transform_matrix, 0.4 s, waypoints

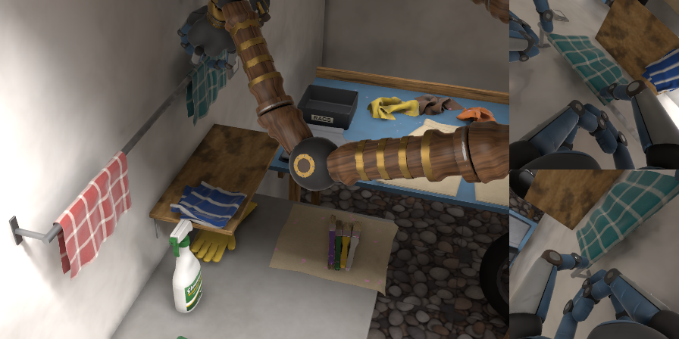R 879 -314 1495, 50 -6 -87, 87 0 50, 40, tips 0 -27 175, -25 0 111, 0 33 179, 18 0 144. L 881 -134 1494, 45 -41 -79, -87 1 -50, 40, tips 0 28 175, -27 0 110, 0 -32 179, 13 0 139. Base. Camera 279 1205 2206, 26 -76 -59, -95 -32 -1
right matrix: 0.027 0.867 0.497 0.879 0.998 0.001 -0.056 -0.314 -0.049 0.498 -0.866 1.495; gripper: 0.040; thumb: 0.000 -0.027 0.175; index: -0.025 0.000 0.111; middle: 0.000 0.033 0.179; ring: 0.018 0.000 0.144
left matrix: -0.209 -0.867 0.453 0.881 -0.913 0.007 -0.409 -0.134 0.351 -0.499 -0.792 1.494; gripper: 0.040; thumb: 0.000 0.028 0.175; index: -0.027 0.000 0.110; middle: 0.000 -0.032 0.179; ring: 0.013 0.000 0.139
base: 0.000 0.000 0.000

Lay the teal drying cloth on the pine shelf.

right matrix: 0.027 0.867 0.497 0.882 0.998 0.001 -0.056 -0.314 -0.049 0.498 -0.866 1.491; thumb: 0.000 -0.026 0.174; index: -0.025 0.000 0.113; ring: 0.022 0.000 0.139
left matrix: -0.210 -0.866 0.453 0.883 -0.913 0.007 -0.409 -0.135 0.351 -0.499 -0.792 1.491; gripper: 0.038; thumb: 0.000 0.026 0.174; index: -0.026 0.000 0.114; ring: 0.016 0.000 0.135
